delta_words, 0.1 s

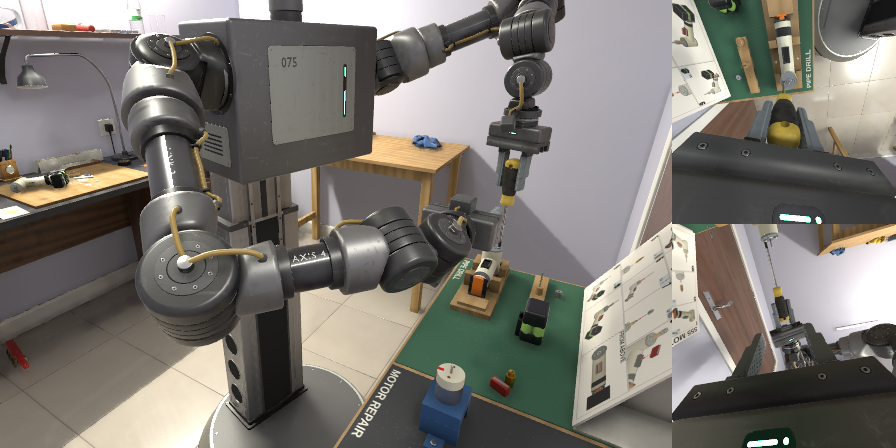R 247 257 665, 55 6 83, -84 0 55, 54. L 372 259 835, 1 100 0, -62 1 79, 32. Base. Camera 1291, 0 39 92, 100 -1 0

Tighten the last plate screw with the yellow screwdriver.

R right 0 L right 1 down 3 cw 24 close 10 B500500500
